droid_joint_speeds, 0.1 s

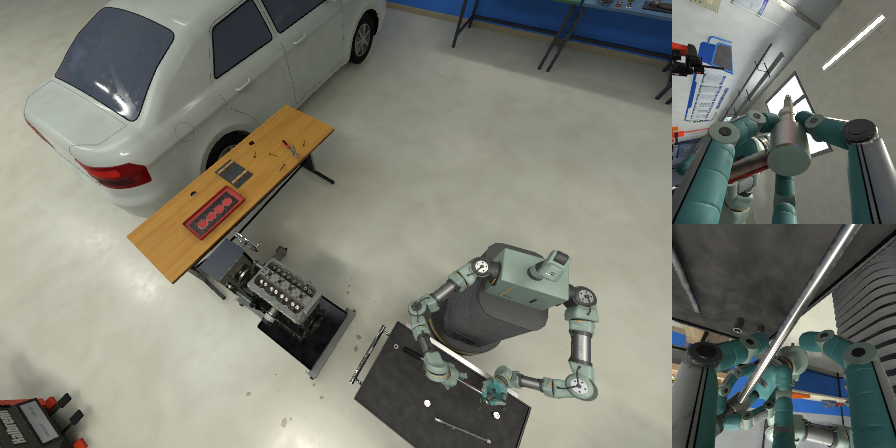R joints 77 39 -51 78 150 -129 -82, 547 -201 1014, -11 53 -84, -97 12 20, 34, tips 0 -25 146, 22 13 147, -22 13 147. L joints 87 9 -129 93 -28 -107 51, 589 -83 1070, 60 -51 62, 21 84 50, 15, tips 0 20 145, 12 -5 145, -12 -6 145. Torso joints 321. Base. Camera 725 -582 2515, -43 -25 -87, -37 92 -9

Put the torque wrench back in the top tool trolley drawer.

[-0.07, -0.02, 0.02, 0.06, -0.09, 0.07, -0.02, 0.83, 0.000, -0.065, 0.030, 0.095, 0.058, 0.050, -0.095, 0.054, 0.050, 0.00, 0.00, 0.00, 0.00, 0.00, 0.00, 0.00, 0.82, 0.000, 0.000, 0.000, 0.000, 0.000, 0.000, 0.000, 0.000, 0.000, 0.000, 0.000, 0.000, 0.00]
